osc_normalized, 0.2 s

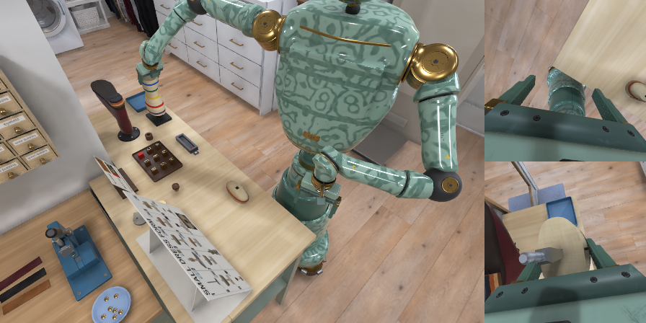R 94 -841 1035, -17 -52 -84, -95 31 0, 78. L 327 101 960, 6 0 -100, 2 -100 0, 110. Base. Camera 874 151 1722, -58 -35 -74, -51 86 0

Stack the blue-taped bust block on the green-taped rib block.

[-0.005, 0.001, -0.004, 0.000, 0.000, 0.000, -0.71, 0.000, 0.000, 0.000, 0.000, 0.000, 0.000, -1.00, 0.000, 0.000, 0.000]
